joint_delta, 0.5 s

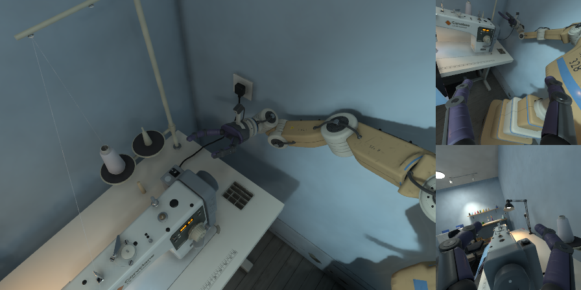R joints 27 64 -56 43 68 56 -132, 476 -546 319, 82 51 27, 58 -76 -31, 96, tips 0 -56 146, 0 56 147. L joints 95 61 -91 115 -29 37 -168, 356 111 344, -6 -91 -41, -89 -14 43, 126, tips 0 75 146, 0 -74 147. Torso joints 506. Camera 445 -114 920, -1 -58 -81, -100 8 -4

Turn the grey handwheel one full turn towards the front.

done
